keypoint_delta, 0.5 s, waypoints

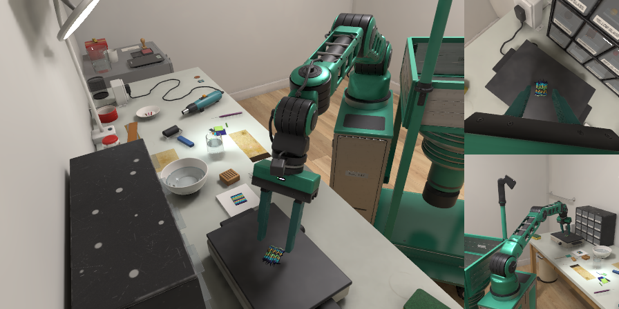R 42 562 466, -19 94 -29, -84 0 54, 56. Camera 671, -5 57 82, 100 9 0

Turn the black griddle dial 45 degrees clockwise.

R607509538418505532450467562
